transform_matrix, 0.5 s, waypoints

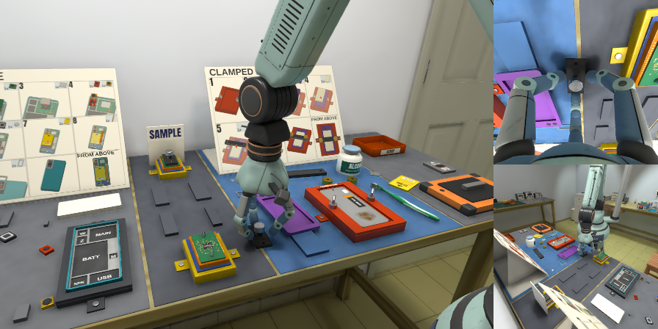R 345 -160 24, 0 0 -100, 99 11 0, 37, tips 0 -27 146, 23 13 146, -23 13 147. Camera 210 358 393, 28 -87 -41, -95 -32 4
matrix: -0.110 0.994 0.004 0.345 0.994 0.110 -0.003 -0.160 -0.003 0.004 -1.000 0.024; gripper: 0.037; thumb: 0.000 -0.027 0.146; index: 0.023 0.013 0.146; middle: -0.023 0.013 0.147

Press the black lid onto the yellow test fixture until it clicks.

matrix: -0.119 0.993 0.010 0.345 0.993 0.119 0.003 -0.160 0.002 0.010 -1.000 0.023; gripper: 0.004; thumb: 0.000 -0.014 0.147; index: 0.012 0.007 0.147; middle: -0.015 0.008 0.147
